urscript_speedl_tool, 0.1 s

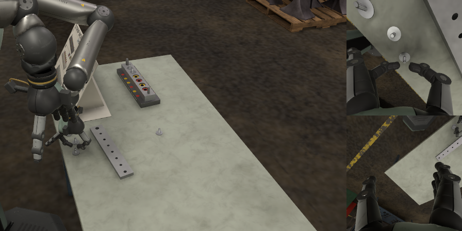R -253 591 686, 0 100 0, 19 0 98, 126, tips 0 -75 145, 23 74 147, 0 74 147, -23 74 147. L -318 977 1067, 0 100 0, 97 0 -24, 17, tips 0 19 129, 23 -96 135, 0 -16 131, -23 -101 131. Base. Camera 1008, 3 60 80, 100 -6 0

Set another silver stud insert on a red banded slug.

speedl(in_tool([0.000, 0.000, 0.000, 0.00, 0.00, 0.00]), a=5) # right
rq_move(0) # right
set_thumb([0.000, 0.000, 0.000]) # right
set_index([0.000, 0.000, 0.000]) # right
set_middle([0.000, 0.000, 0.000]) # right
set_ring([0.000, 0.000, 0.000]) # right
speedl(in_tool([0.002, -0.008, 0.085, 0.00, 0.00, 0.00]), a=5) # left
rq_move(220) # left
set_thumb([0.000, 0.000, 0.000]) # left
set_index([0.000, 0.000, 0.000]) # left
set_middle([0.000, 0.000, 0.000]) # left
set_ring([0.000, 0.000, 0.000]) # left
set_base([0.000, 0.000, 0.00])
